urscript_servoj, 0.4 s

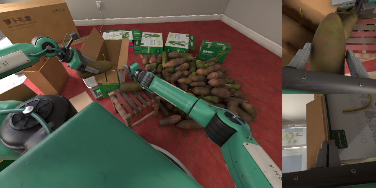R joints 67 -22 -92 59 -155 4 125, 505 484 406, 17 98 -13, 13 -16 -98, 2. L joints 88 128 -87 129 -76 50 -29, 341 551 470, 65 -18 -74, -39 -91 -12, 71. Torso joints 51. Camera 108 46 839, 50 40 -77, 62 -78 0
servoj([1.1748, -0.3855, -1.6085, 1.0331, -2.6996, 0.0660, 2.1737]) # right
rq_move(251) # right
servoj([1.5371, 2.2412, -1.5248, 2.2591, -1.3192, 0.8672, -0.5079]) # left
rq_move(91) # left
set_torso([0.051])

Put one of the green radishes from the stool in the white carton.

servoj([1.1705, -0.3850, -1.6038, 1.0341, -2.7032, 0.0669, 2.1712]) # right
rq_move(255) # right
servoj([1.4161, 2.1535, -1.4197, 2.2657, -1.5662, 0.8410, 0.0165]) # left
rq_move(114) # left
